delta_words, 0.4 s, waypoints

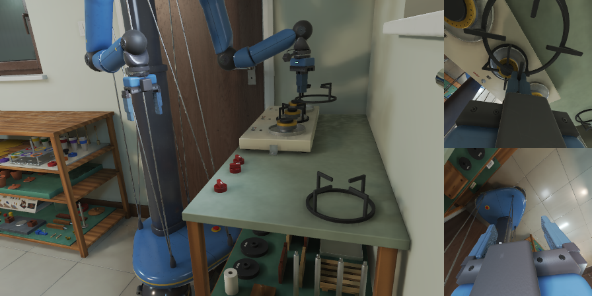R -269 209 1014, 0 100 0, -73 0 -68, 94. L 309 207 1273, 0 100 -1, 43 -1 -90, 6. Base. Camera 384, -2 32 95, 100 7 0

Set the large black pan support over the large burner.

R right 0 L left 39 down 17 away 154 tipaway 1 close 6 B500500500
